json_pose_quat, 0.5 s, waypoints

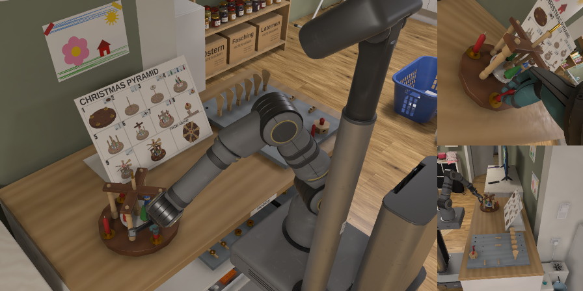R 347 294 73, 3 0 -100, 90 -43 3, 4, tips 12 30 104, 20 46 106, 5 49 105. Base. Camera -307 704 971, 56 -54 -63, -69 -72 1
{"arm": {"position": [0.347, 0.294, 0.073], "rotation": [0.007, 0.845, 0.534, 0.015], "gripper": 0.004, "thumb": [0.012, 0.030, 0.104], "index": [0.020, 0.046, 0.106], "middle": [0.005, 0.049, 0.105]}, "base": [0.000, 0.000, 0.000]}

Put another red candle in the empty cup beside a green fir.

{"arm": {"position": [0.348, 0.294, 0.072], "gripper": 0.007, "thumb": [0.012, 0.029, 0.104], "index": [0.020, 0.047, 0.106], "middle": [0.005, 0.050, 0.105]}}
